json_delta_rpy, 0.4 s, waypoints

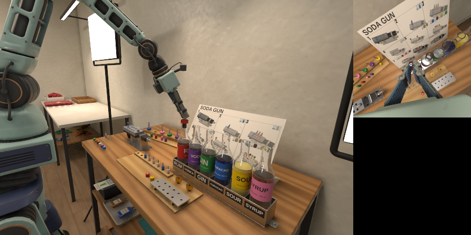R 540 -214 264, 48 -14 -86, -29 -96 -1, 7. Base. Camera 63 -734 422, 63 74 -24, 77 -64 1

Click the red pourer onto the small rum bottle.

{"arm": {"position": {"x": 0.5, "y": 0.2, "z": 7.0}, "grip": 0.00}, "base": {"forward": 0.0, "left": -0.1, "turn_left": 0.0}}
